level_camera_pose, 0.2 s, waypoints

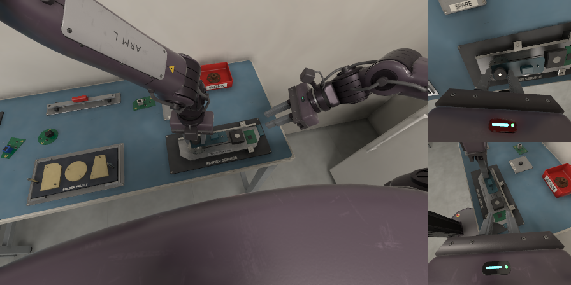R 162 488 330, -72 69 3, 5 0 100, 28. L -58 547 295, 0 100 0, 100 0 -5, 37. Base. Head -14 62. Camera 614, 0 89 46, 100 0 0
R540622333428569503505500600028 L485637324500600500600500495037 B500500500 E500500

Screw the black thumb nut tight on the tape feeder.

R541622333 L486637324500600500598501519037
